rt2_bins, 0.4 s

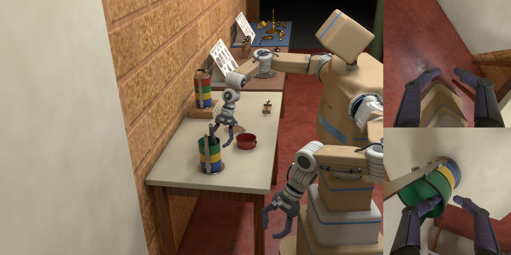R 537 -148 870, 27 19 -94, -96 8 -26, 23, tips 0 -20 146, 0 20 146. L 385 437 860, 43 4 -90, 64 -71 28, 25, tips 0 21 145, 0 -20 146. Base. Camera 527 1396 1722, 8 -89 -44, -100 -4 -9

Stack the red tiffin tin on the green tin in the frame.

0 127 128 136 128 128 128 204 128 128 128 128 127 128 128 128 128 128 128 128 204 128 128 128 128 128 128 128 128 128
